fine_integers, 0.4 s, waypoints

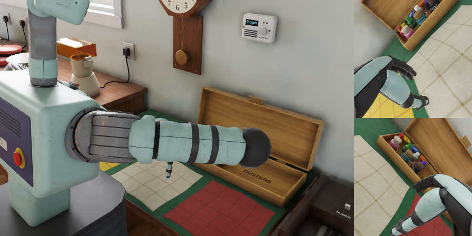R 389 -129 92, 0 0 -100, 100 3 0, 81, tips 13 -9 103, 18 88 104, 3 89 105. L 381 82 43, 0 0 -100, -100 -3 0, 47, tips 12 -10 104, 18 -69 105, 4 -69 105. Base. Camera -282 -744 733, 66 61 -45, 68 -73 0
38862,-12873,9244,21914,22510,61,8060,1272,-927,10345,1777,8773,10445,340,8899,10523,38149,8212,4289,22549,-21851,58,4674,1230,-965,10433,1772,-6877,10487,353,-6922,10529,0,0,0

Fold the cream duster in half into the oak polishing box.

38796,-12559,7808,21909,22506,52,7332,1273,-259,10470,1775,8087,10511,342,8238,10522,38205,8195,3724,22552,-21855,47,4705,1241,-1024,10431,1769,-6841,10488,355,-6883,10532,-10,7,0
